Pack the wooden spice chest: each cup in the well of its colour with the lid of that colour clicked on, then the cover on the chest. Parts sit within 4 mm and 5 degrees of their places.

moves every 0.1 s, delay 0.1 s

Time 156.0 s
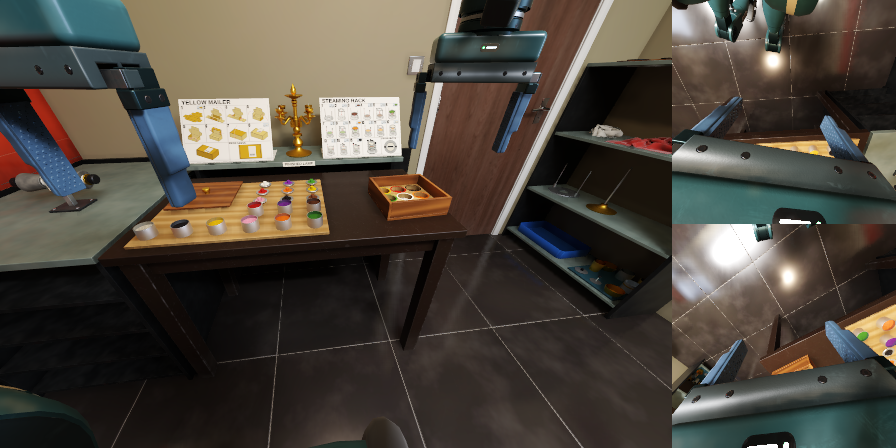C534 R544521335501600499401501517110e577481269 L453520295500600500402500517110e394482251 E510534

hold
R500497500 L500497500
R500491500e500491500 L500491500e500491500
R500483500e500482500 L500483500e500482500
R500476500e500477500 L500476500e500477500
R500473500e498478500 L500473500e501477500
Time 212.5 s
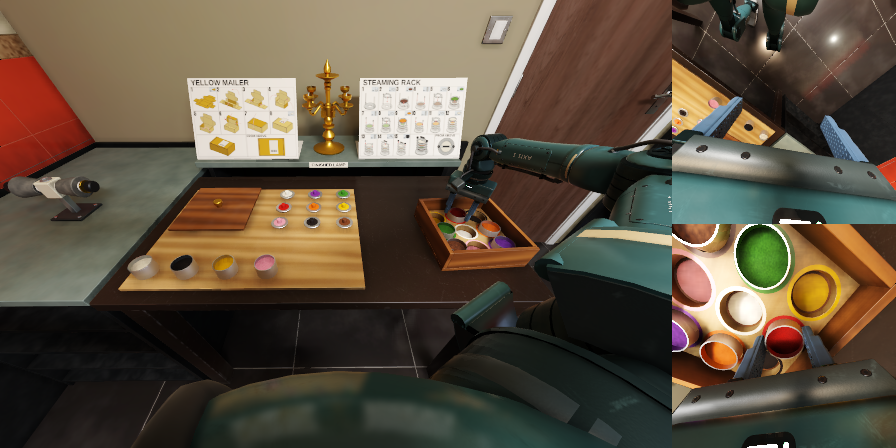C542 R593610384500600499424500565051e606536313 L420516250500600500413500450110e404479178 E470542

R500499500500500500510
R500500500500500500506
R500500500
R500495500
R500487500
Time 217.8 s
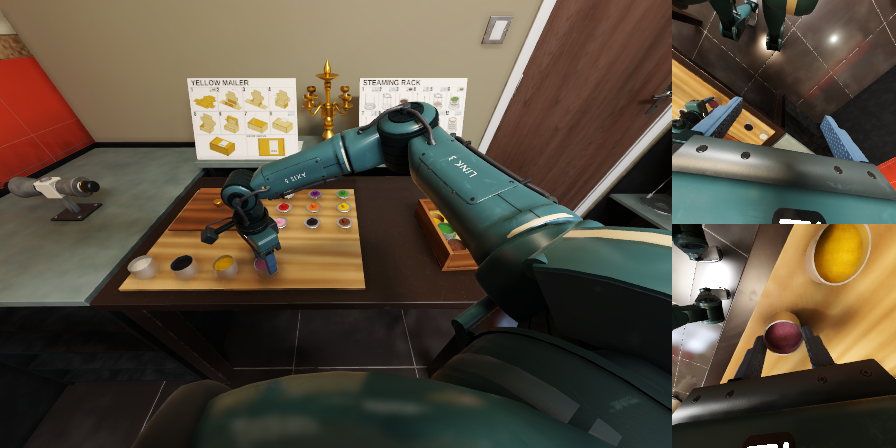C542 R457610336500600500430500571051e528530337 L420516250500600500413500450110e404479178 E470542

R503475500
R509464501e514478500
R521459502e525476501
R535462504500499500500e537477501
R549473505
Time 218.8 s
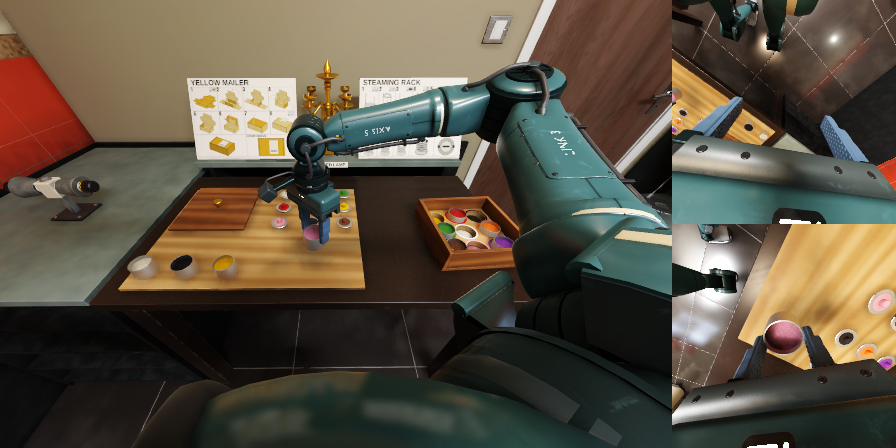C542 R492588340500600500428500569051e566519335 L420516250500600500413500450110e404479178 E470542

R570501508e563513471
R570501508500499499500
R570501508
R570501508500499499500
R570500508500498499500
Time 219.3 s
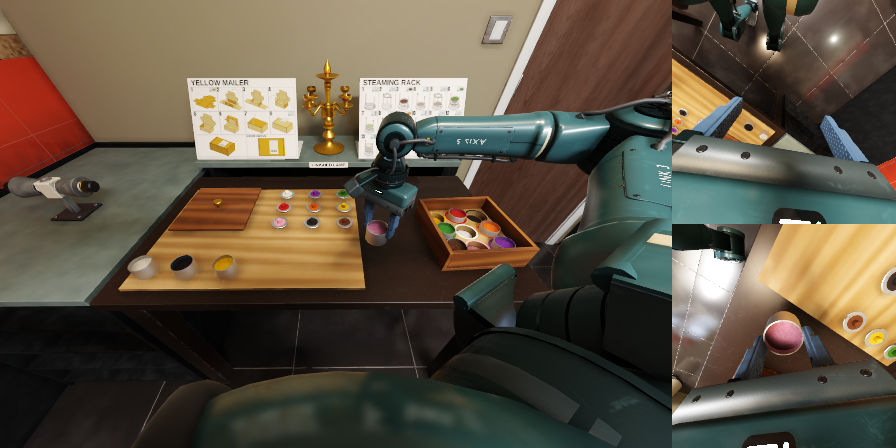C542 R528588344499600500427500568051e599528319 L420516250500600500413500450110e403479178 E470542

R570501508
R571501508
R571501508500499499500
R571501508e516524462
R571501508500499499500e511523467
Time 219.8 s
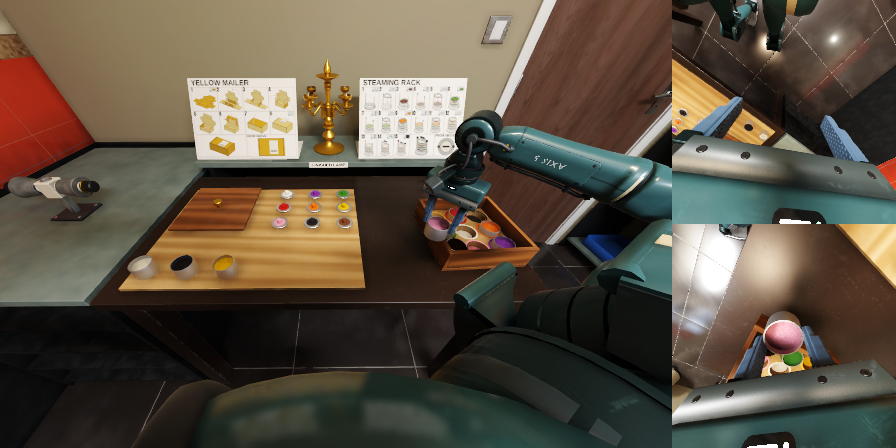C542 R564588348499600500425499566051e617542295 L420516250500600500413500450110e403479178 E470542

R565504507e507515475
R555509506499499499500e505509481
R540518504e503506487
R525528503e502503491
R513532502e501503494
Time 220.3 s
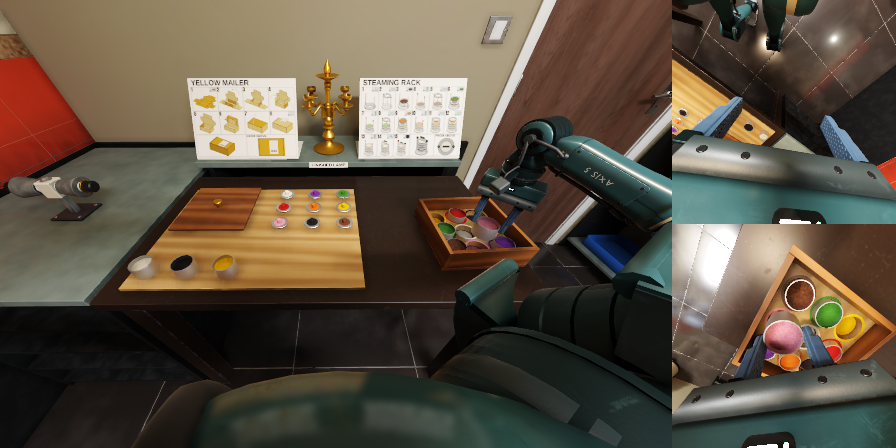C542 R594592352499600499424500565051e621550283 L420516250500600500413500450110e403479178 E470542

R505527501
R501517501
R500507500
hold
hold
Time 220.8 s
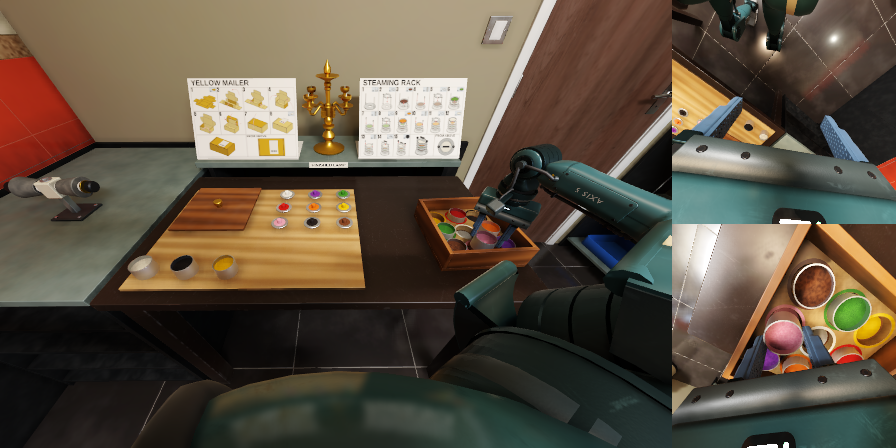C542 R597604352500600499424500565051e621551281 L420516250500600500413500450110e404479178 E470542

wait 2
R499501501
R498503501
R498505502
R499505501
R500505500
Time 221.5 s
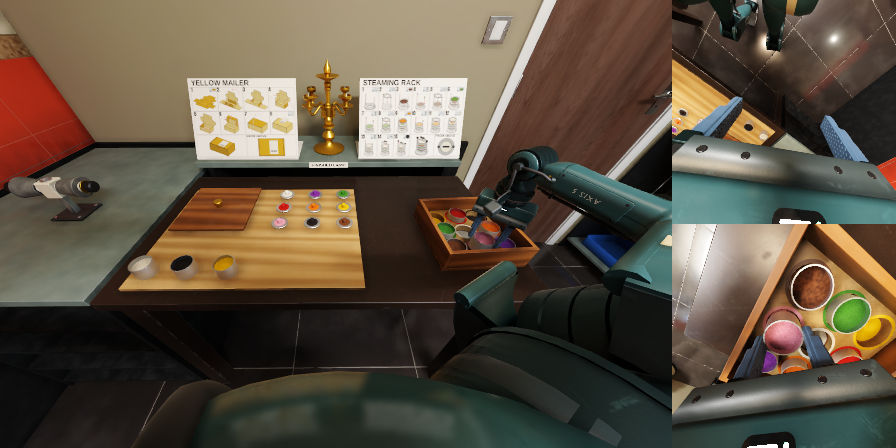C542 R597605353500600499424500565051e621550282 L420516250500600500413500450110e403479178 E470542

R500506500
R500506500501500500500
R500506500
R500506500
R500505500
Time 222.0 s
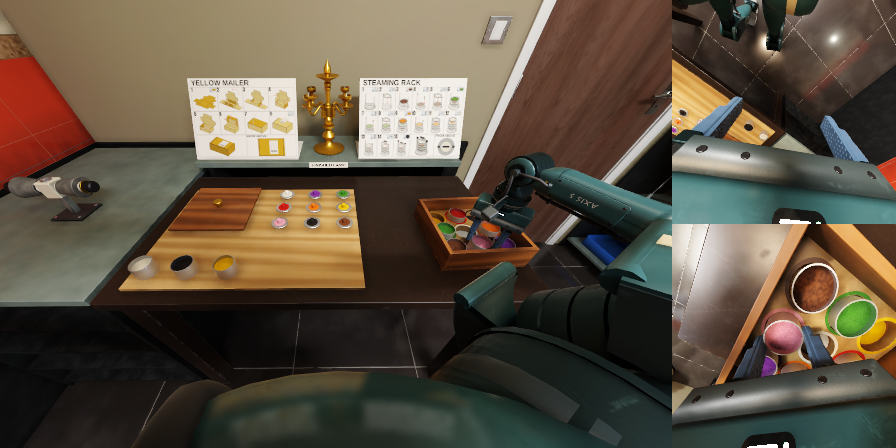C542 R597608353500600500424500565051e621550282 L420516250500600500413500450110e403479178 E470542

R500505500
R500504500
hold
hold
R500500500500500500510
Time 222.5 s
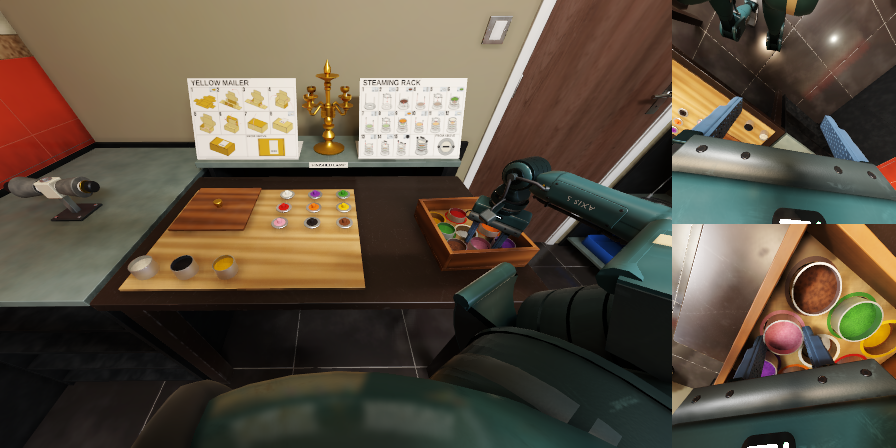C542 R596610353500600500424500565051e621550282 L420516250500600500413500450110e403479178 E470542

R500500500500500500506
hold
R500494500
R500485500
R499474499e500502499
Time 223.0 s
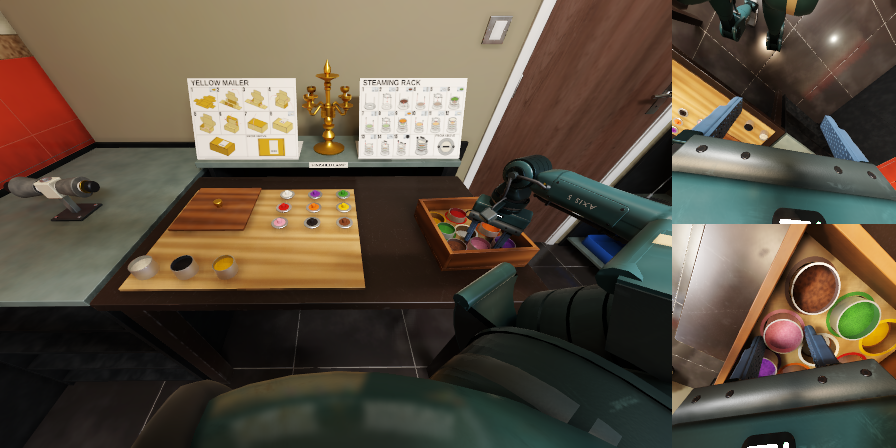C542 R596608353500600500424500565057e621550282 L420516250500600500413500450110e403479178 E470542

R498465499500501500500e499503502
R489465499500506500500
R477473497499512500500
R460483495499521500500
R445491493500529500500
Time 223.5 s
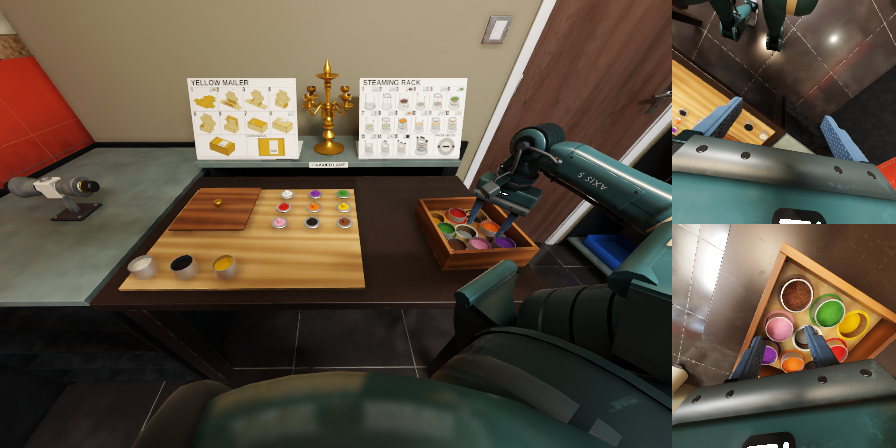C542 R590593352500600500433500574057e621549283 L420516250500600500413500450110e404479178 E470542

R436497492500533500500e492489526
R433500491500536500500
R432500492500537501500
R431500491500537501500
R430500491500536501500
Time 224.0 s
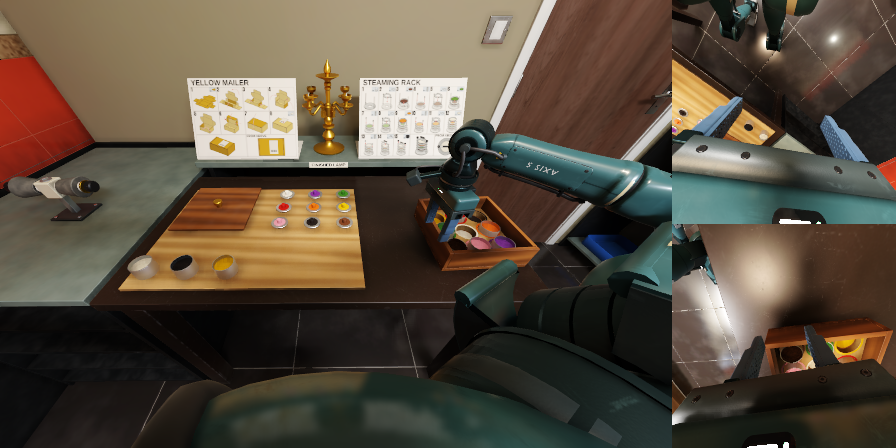C542 R556591347501600500488500599057e616541298 L420516250500600500413500450110e404479178 E470542

R430500491500536501500
R430500491500537501500e456468546
R430500491500537501500e448470544
R430500492500537501500e443473539
R430500491500537502500e437479534
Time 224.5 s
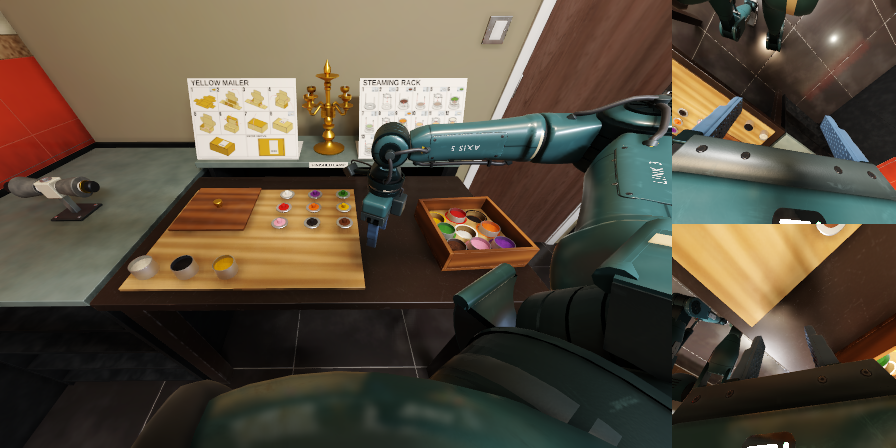C542 R520592342501600500552500586057e595526322 L420516250500600500413500450110e404479178 E470542

R435500492500534502500e440483526
R442499493500530501500
R456500495500524501500
R470500497500516501500
R484500498500509501500
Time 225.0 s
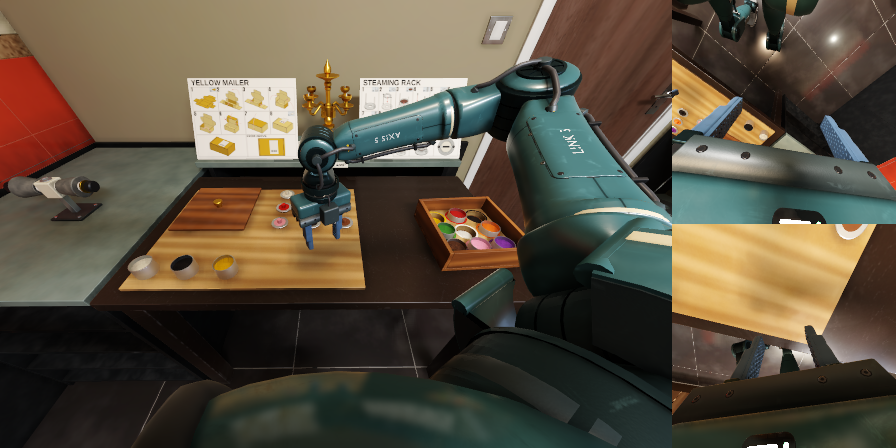C542 R492592338501600500588500547057e565517335 L420517250500600500413500450110e404479178 E470542

hold
hold
R500500501
hold
B503501506
B508504520
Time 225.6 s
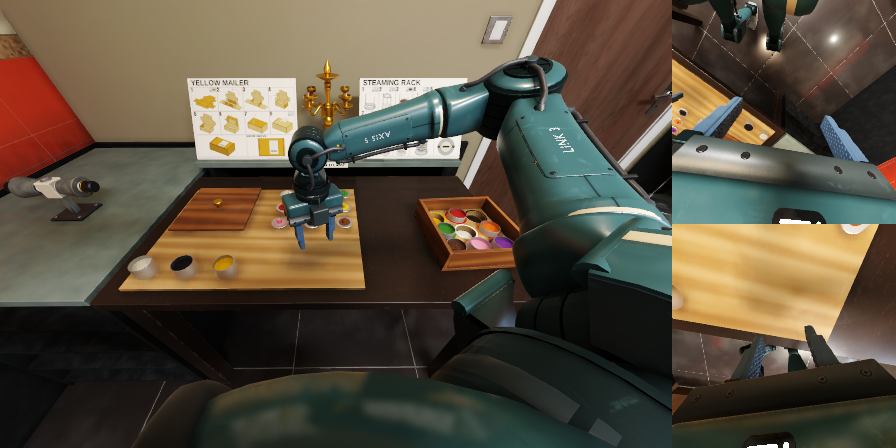C542 R489592338500600500590500543057e561517336 L420516250500600500413500450110e404479178 E470542

B516507537
B522510552
B527512562
B528514568
B528513567
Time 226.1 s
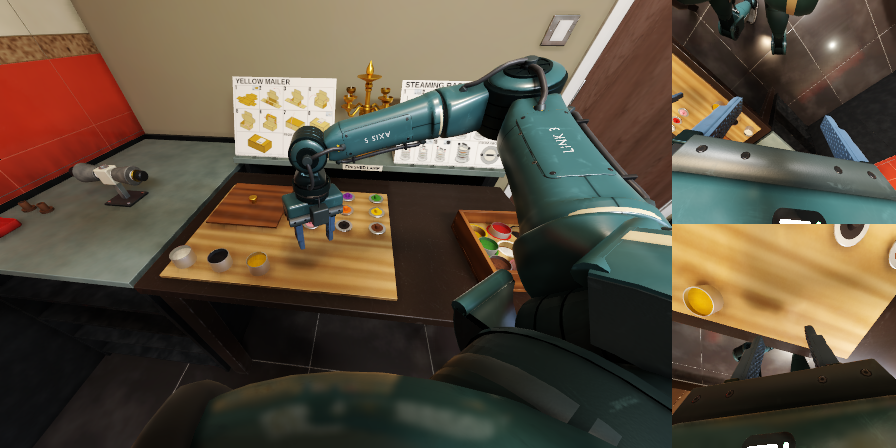C542 R489592338500600500590500543057e561517336 L420516250500600500413500450110e403479178 E470542

B525512561
B521509549
B514507534
B507503516
hold
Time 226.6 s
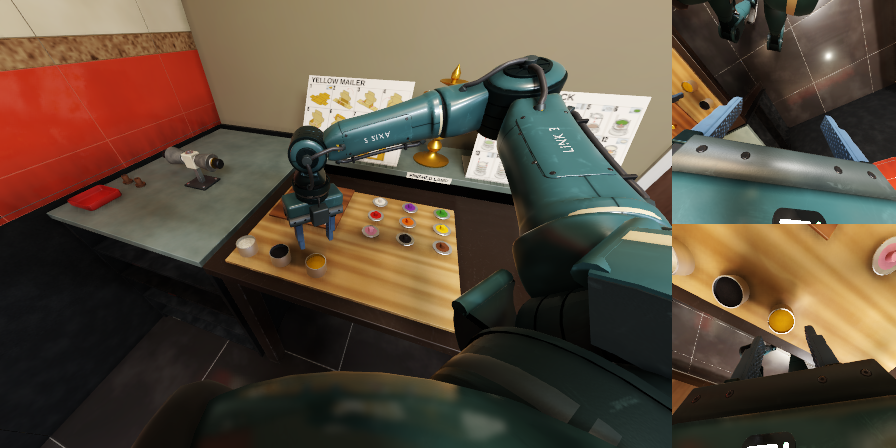C542 R489592338500600499590500543057e562517336 L420517250500600500413501450110e404479178 E470542

hold
hold
hold
hold
hold
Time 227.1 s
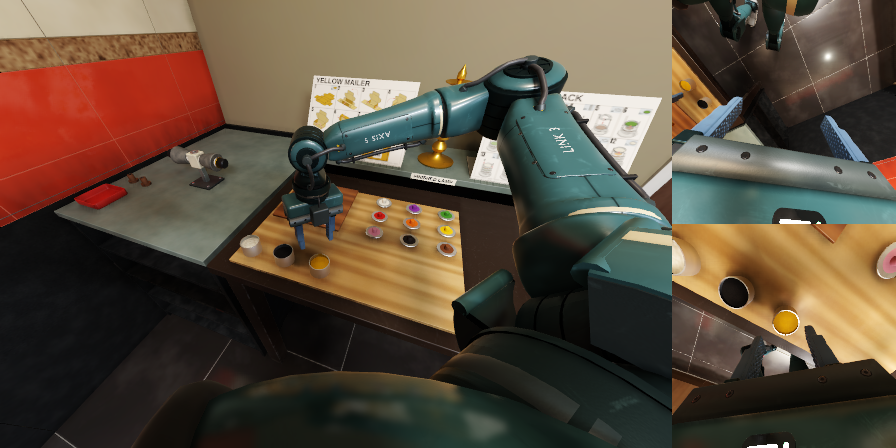C542 R489592338500600500590500543057e562517336 L420516250500600500413500450110e404479178 E470542

R502505497500500500509
R503511494
R503520494500501500500
R502526496
R501525498
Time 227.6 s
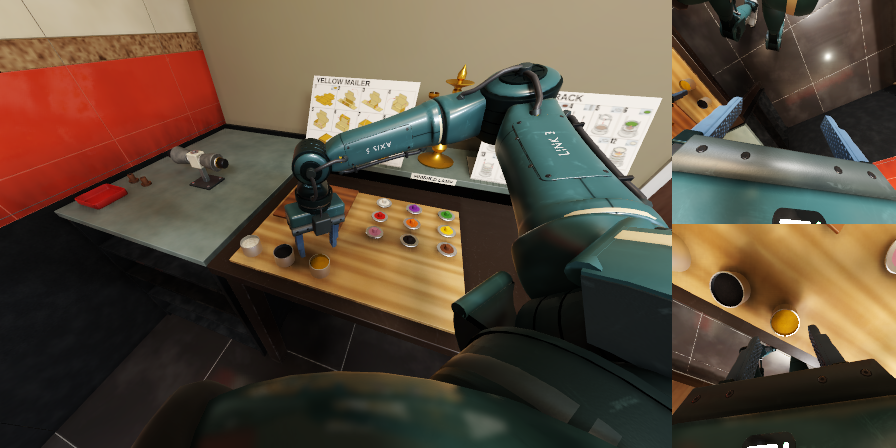C542 R490598336500600500591500542066e562519336 L420516250500600500413500450110e404479178 E470542

R501518499
R500509500
hold
hold
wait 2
R500504500
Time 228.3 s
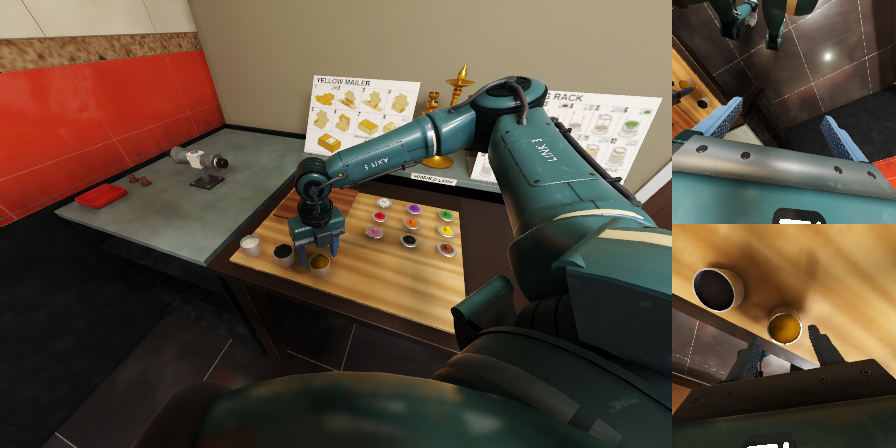C542 R490604335500600500591500542066e561523337 L420516250500600500413500450110e404479178 E470542

R500509500
R500513500
R500514500
R500511500
R500506501
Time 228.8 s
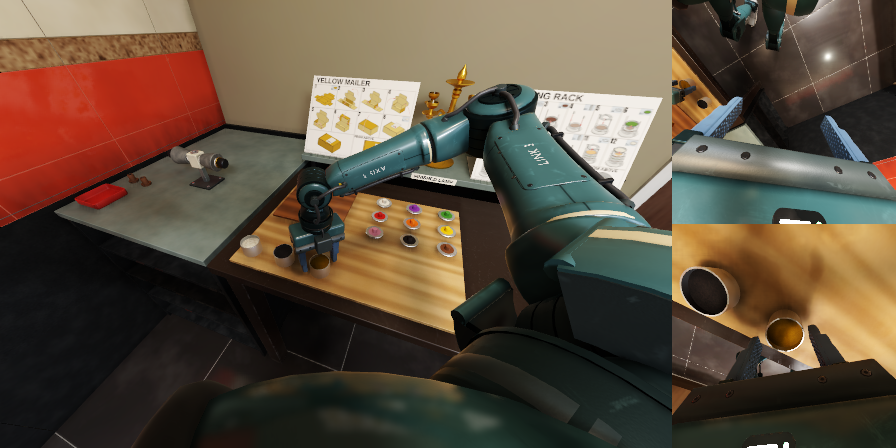C542 R490609335500600499591500542066e560525338 L420516250500600500413500450110e404479178 E470542

hold
hold
hold
R500500499500500500475
hold
R500500500
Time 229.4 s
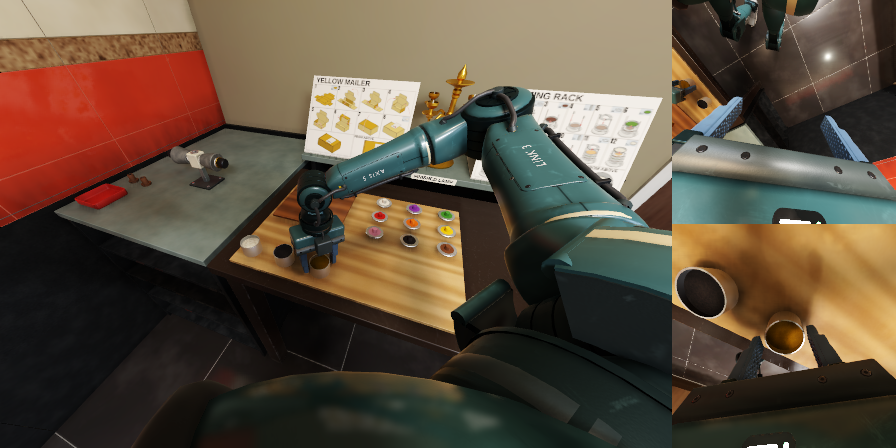C542 R490610335500600500591500542057e559526338 L420516250500600500413500450110e404479178 E470542

hold
hold
hold
R500496500
R500488500
R503476500e507485496
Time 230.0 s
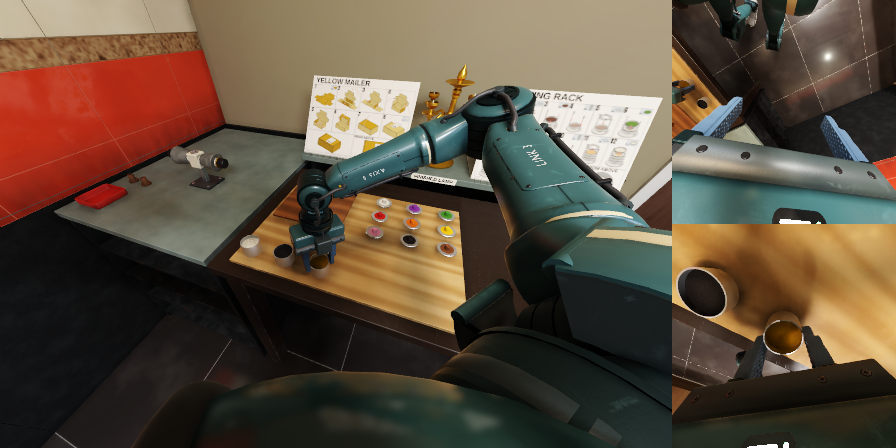C542 R490609335500600500591500542051e559526338 L420516250500600500413500450110e404479178 E470542

R509464500e515483494
R520460499e527483490
R532463498
R546473498
R558482498500499499500
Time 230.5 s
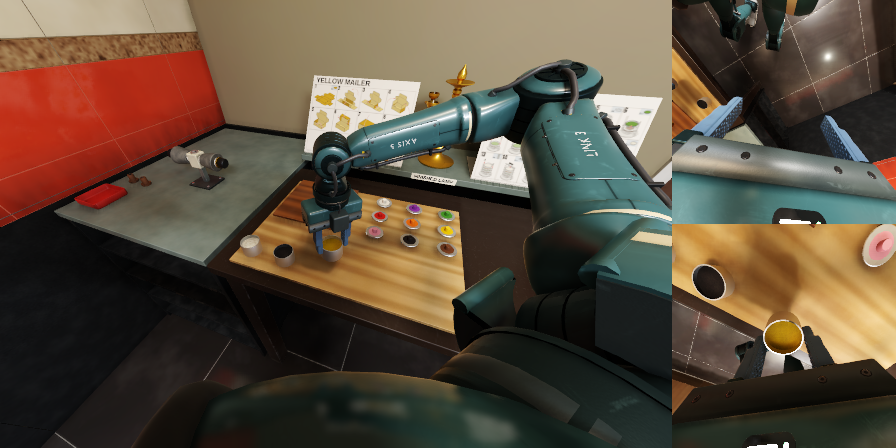C542 R500591335500600500591500542051e571518333 L420516250500600500413500450110e404479178 E470542

R565491498
R568497498500499499500
R568501498
R569502497499499499500
R569501497
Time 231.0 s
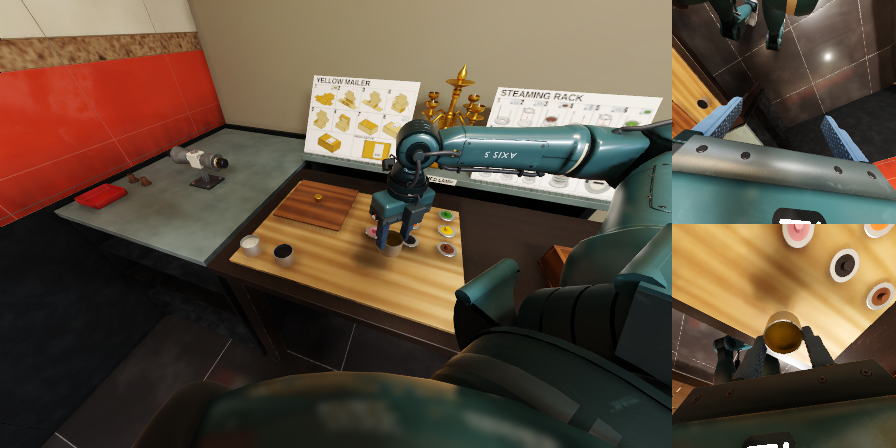C542 R534588334499600500590501544051e603529315 L420516250500600500413500450110e403479178 E470542

R569501497500499499500
R568501497500499499500
R569501497500499499500e518526442
R569501497500499499500e515508443
R570501497500499499500e512490447
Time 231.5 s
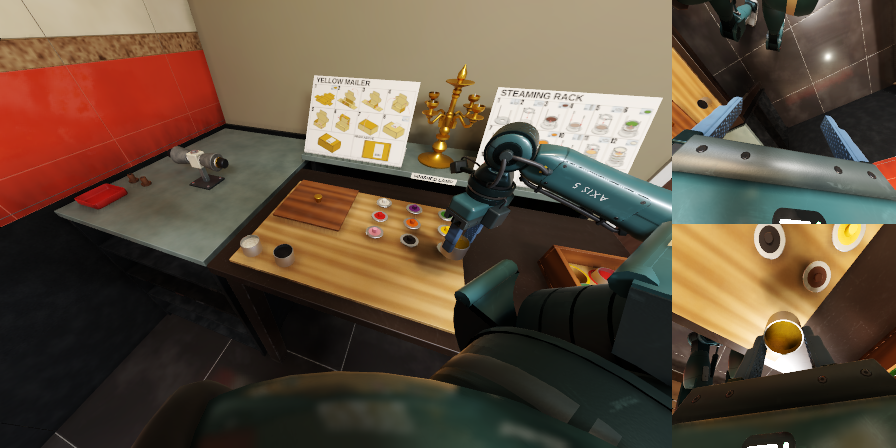C542 R569588332499600500589501545051e621549284 L420516250500600500413500450110e403479178 E470542

R569500498500499499500e508483455
R569499498500499499500e505481461
R569499498500499499500e502487469
R569499498500499499500e500496478
R568500498500499499500e499501486
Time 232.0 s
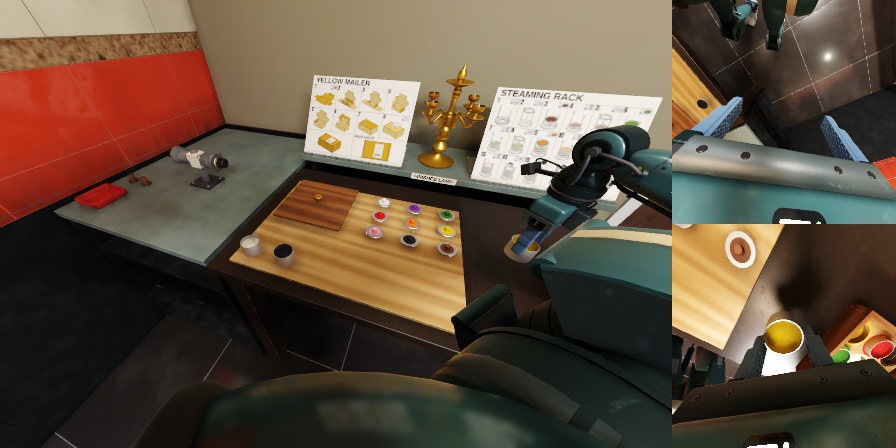C542 R605588331499600499588501547051e624543261 L421516250500600500413500450110e404479178 E470542

R568501497500499499500e500499491
R564503497500499499500e500497496 Le500501500
R558505498e500499501
R545513499500499499500e500500504
R530524500
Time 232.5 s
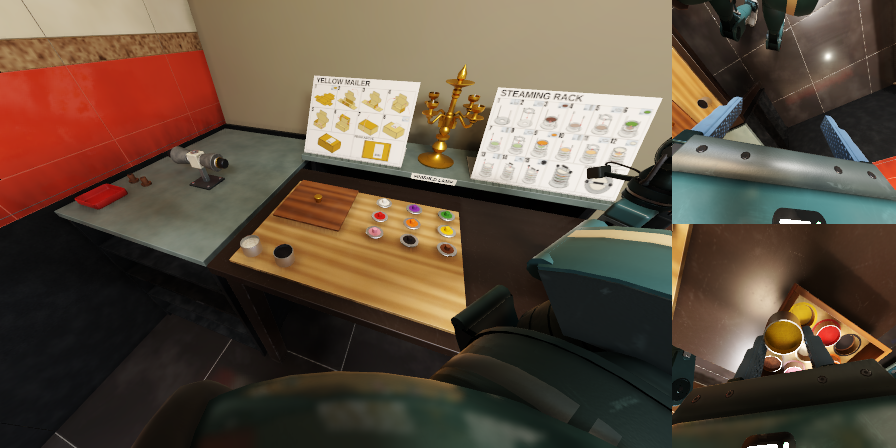C542 R638590330499600499588501548051e624543257 L420516250500600500413500450110e403479178 E470542

R517527501
R507524501
R501516500
R499507500
hold
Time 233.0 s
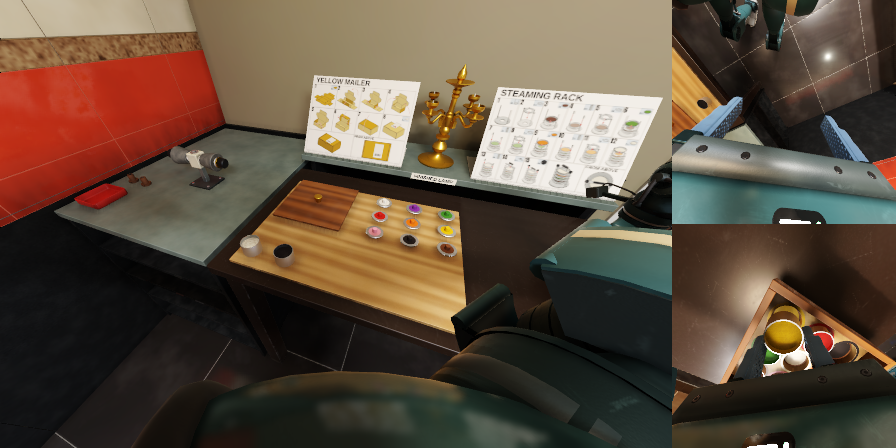C542 R644601330500600499587500549051e624544258 L420516250500600500413500450110e403479178 E470542

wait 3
R501502500
R502503501
R502504502
R502504502
R502504501
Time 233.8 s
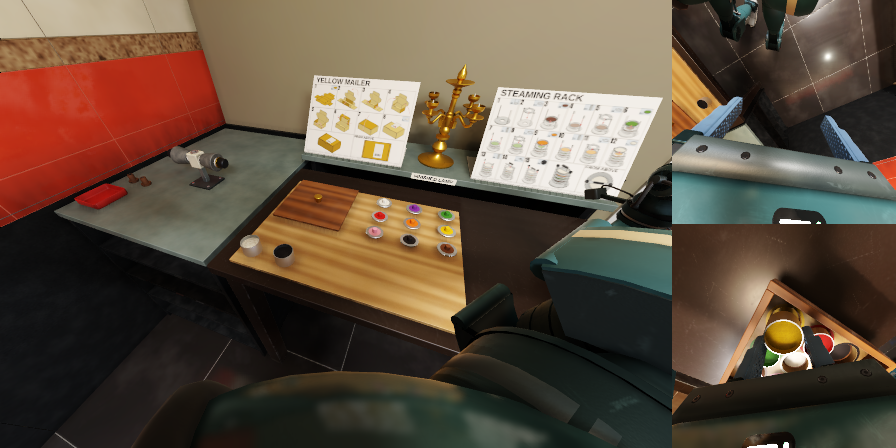C542 R644602330500600499587501549051e624544258 L420516250500600500413500450110e403479178 E470542

R501504500
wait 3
R500500500
hold
hold
R500501500
R500503500
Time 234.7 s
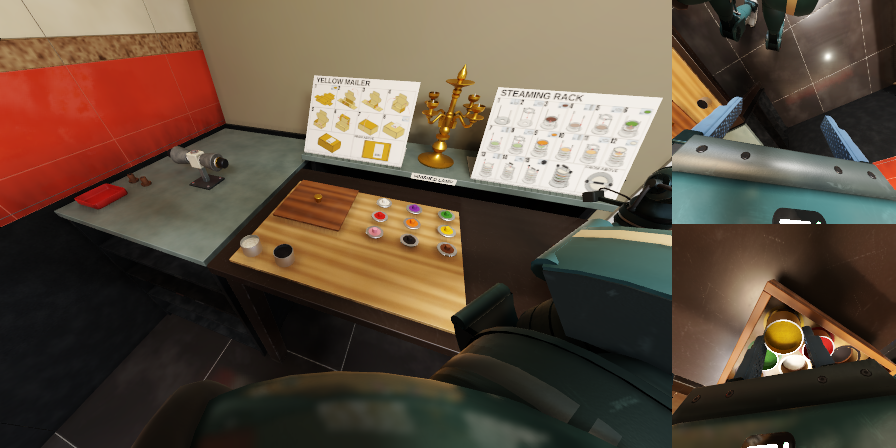C542 R645604331500600499587500549051e624545259 L420516250500600500413500450110e403479178 E470542

R500504500e499506499
R500505500e499506499
R500506500e500502501
R500506500
R500505500
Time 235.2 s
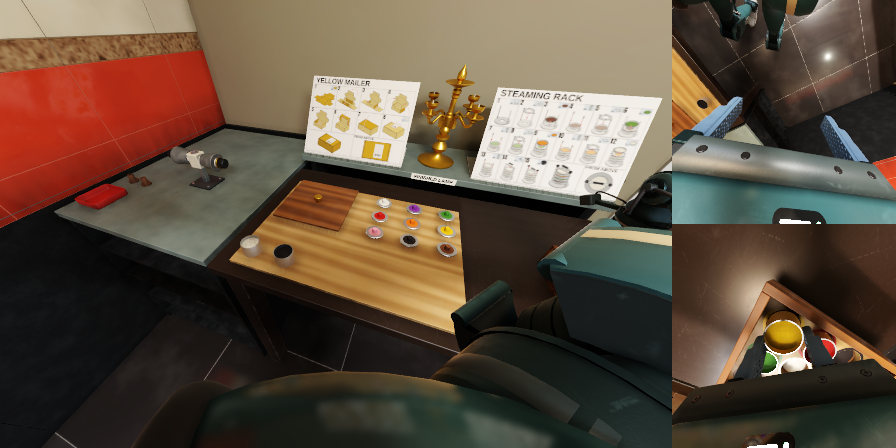C542 R645606331500600499587501549051e624546259 L420517250500600500413500450110e403479178 E470542

R500505500
R500505500
R500506500
R500505500
R500503500
